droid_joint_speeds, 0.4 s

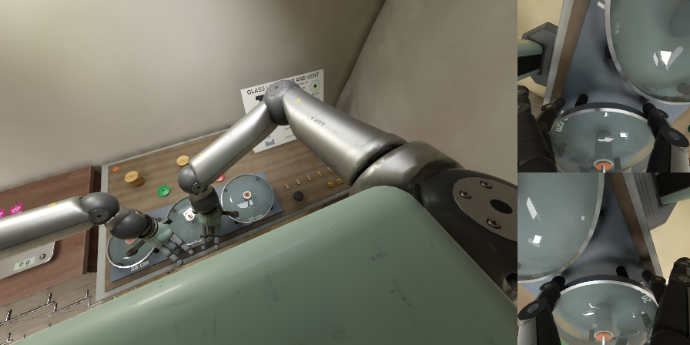R joints 80 1 -114 103 -64 -18 34, 352 64 47, 4 8 -100, -92 40 0, 116, tips 0 -69 145, 23 100 132, 0 66 147, -23 103 129. L joints 79 54 -116 124 -58 -24 -6, 357 225 45, 3 -8 -100, 94 35 1, 117, tips 0 69 145, 23 -102 129, 0 -66 147, -23 -103 128. Torso joints 816. Base. Camera 115 -24 729, 47 -20 -86, -38 -92 0

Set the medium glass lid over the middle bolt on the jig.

[0.08, 0.02, 0.08, 0.09, -0.09, 0.06, 0.08, 0.08, 0.000, 0.000, 0.000, 0.000, 0.002, -0.001, 0.000, 0.000, 0.000, 0.000, 0.000, 0.000, 0.08, 0.04, 0.04, 0.10, -0.11, 0.05, 0.09, 0.07, 0.000, -0.003, 0.000, 0.000, 0.000, 0.000, 0.000, 0.000, 0.000, 0.000, 0.000, 0.000, 0.000, 0.000, 0.000, 0.000]
